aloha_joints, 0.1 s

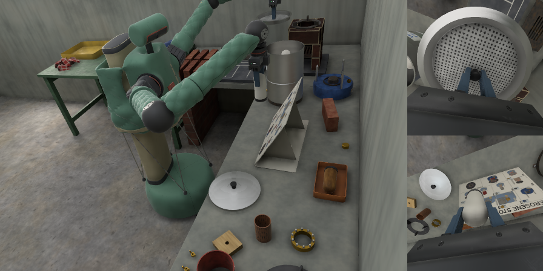R joints 116 54 -90 105 -69 107 -116, 699 -298 396, -1 0 -100, 18 98 0, 48. L joints 147 64 -128 98 114 -102 28, 686 519 414, 0 0 -100, 0 100 0, 21. Torso joints 469. Camera 884 -1464 1002, -31 75 -58, 95 27 -17
[2.568, 1.118, -2.232, 1.703, 1.983, -1.781, 0.489, 0.19, 2.033, 0.946, -1.567, 1.826, -1.205, 1.862, -2.028, 0.43, 0.469]

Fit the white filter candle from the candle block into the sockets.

[2.569, 1.117, -2.231, 1.701, 1.985, -1.782, 0.488, 0.00, 2.040, 0.857, -1.561, 1.803, -1.183, 1.839, -2.040, 0.34, 0.468]
